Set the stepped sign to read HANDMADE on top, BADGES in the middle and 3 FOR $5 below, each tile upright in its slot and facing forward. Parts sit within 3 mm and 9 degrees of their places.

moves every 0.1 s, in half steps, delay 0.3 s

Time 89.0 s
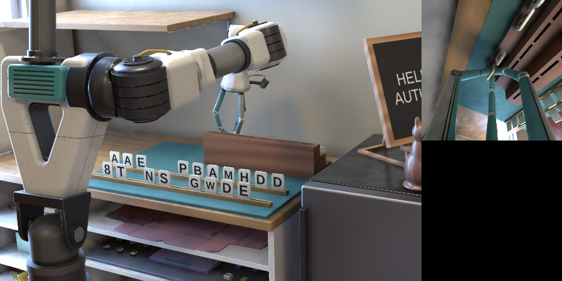C516 R505638748487599508446500416000t500492698i503503698m496503698e523559651

R501496496
R501492496
R501490496
hold
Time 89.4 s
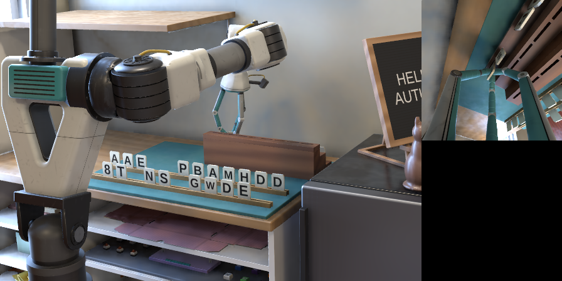C516 R505638748488599508446500416000t500492698i504503698m496504698e523558651

hold
hold
hold
hold
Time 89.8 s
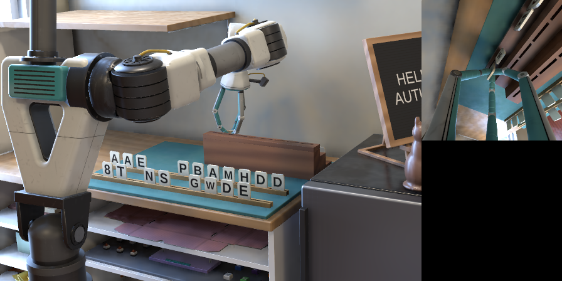C516 R505637748488599508446500416000t500492698i504503698m496504698e523558651

hold
R500498494
hold
hold
R502500494
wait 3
R500502497
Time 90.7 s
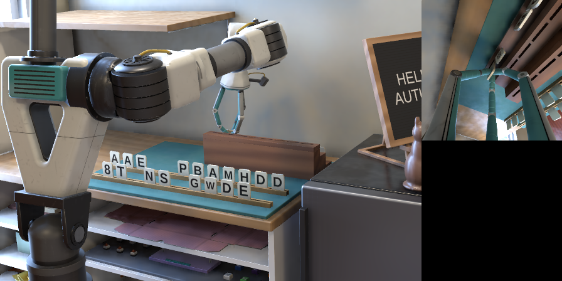C516 R505636748488599508446500416000t500492698i504503698m496504698e524558651

R501506498500500497500
R501510498
R501512498
R500514497
R501514496
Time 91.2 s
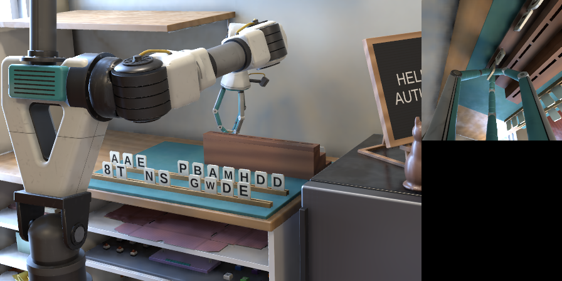C516 R505637748488599508446500416000t500492698i504503698m496504698e524558651

R500514494
R500514494
Rt500507497i491494496m509494496
R501508496t500499500i500500501m500500501
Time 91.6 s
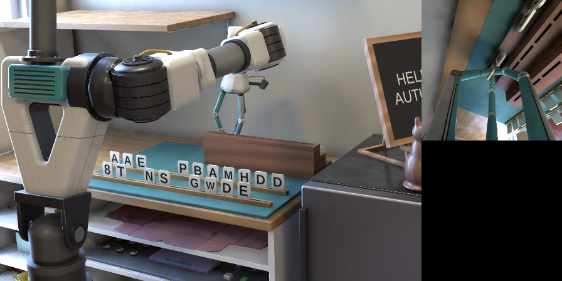C516 R506639749489599508446501416000t500492698i504503698m496504698e523559652

Ri501500500m499501500
R501502496t500499500i501501500m499501500
Rt500499500i502501499m499501499
Rt500498500m498501500
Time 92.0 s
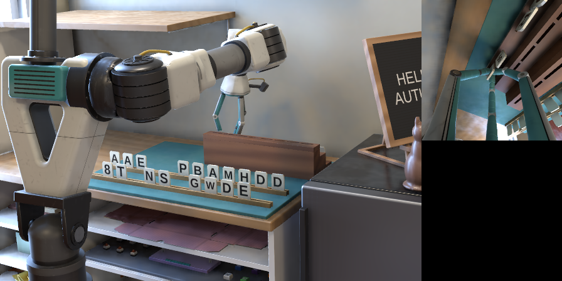C516 R505641749489599508446501416002t500490699i504504699m495504699e523560652

Rt500497500i503501500
Rt500498500m498501500
Ri504502500m497501500
Ri504502501m496501501
Rt500499501
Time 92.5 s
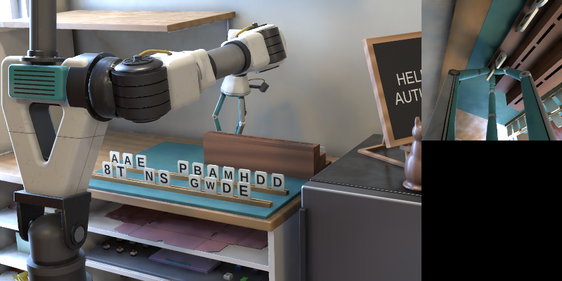C516 R506641749489599508446501416008t500487699i507506699m492506699e523560652

hold
Ri501500500
hold
hold
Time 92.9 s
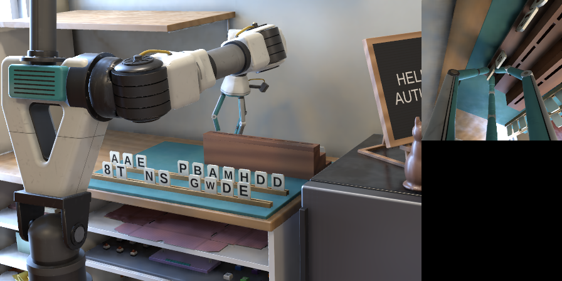C516 R506641749489599508446501416015t500485700i512507700m488507700e523560652

hold
R498498493
R498486493
R498470493t500498500i503501500m497502500
R496440486498500499500
R491416477t500498500
R480408455497500497500
R470418430498500496500
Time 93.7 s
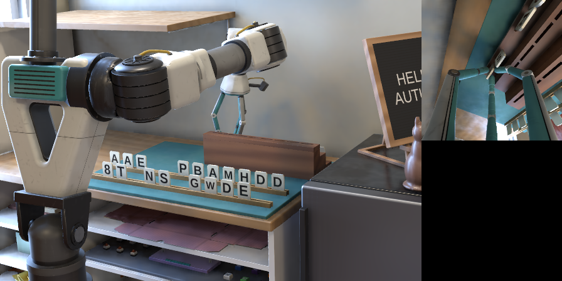C516 R505639748489599508446501416016t500485700i512508699m488507700e523559651

R459444400497498495500
R447468377495498493500
R438488359494498492500e542464441
R434502351491498492500e536470444
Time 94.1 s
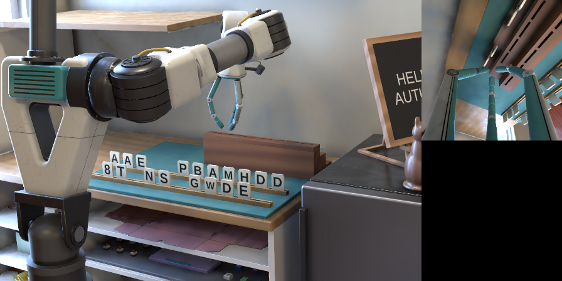C516 R503626743490599507446501416021t500483700i515508700m485509700e526551647

R434520348491498492500e530478452
R436538352492498494500
R443558369492498494500
R454566390494498495500
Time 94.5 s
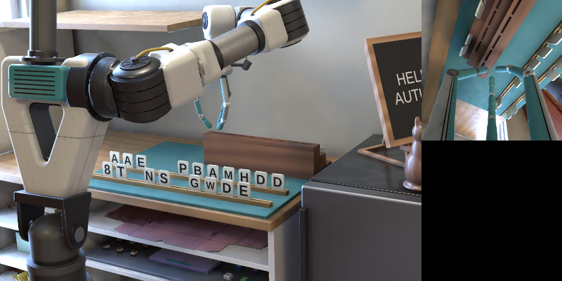C516 R494622722495600505447502415021t500483700i515508700m485509700e535543635

R465560421
R477544447496500499500
R487526468
hold
